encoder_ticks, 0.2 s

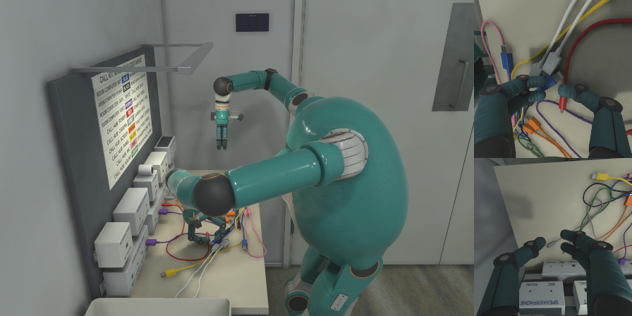R joints 71 94 -44 128 101 -91 -36, 361 -313 183, 4 0 -100, 0 100 0, 23, tips 0 -20 146, 12 19 146, -12 19 147. L joints 89 47 -85 97 106 -81 -110, 375 100 12, -40 -4 -92, 91 9 -40, 16, tips 0 16 127, 12 -17 131, -12 -17 131. Torso joints 461. Base. Camera 284 1058 682, 1 -93 -38, -100 -1 -1
2856,3118,1543,3508,3202,1015,1643,23,0,-20,146,12,19,146,-12,19,147,3057,2579,1082,3146,3257,1129,795,16,0,16,127,12,-17,131,-12,-17,131,461,0,0,2048

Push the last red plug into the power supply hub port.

2856,3118,1543,3508,3202,1014,1644,22,0,-21,146,12,19,146,-12,19,147,3057,2570,1085,3113,3258,1120,773,19,0,19,130,12,-17,130,-12,-18,131,461,0,0,2048
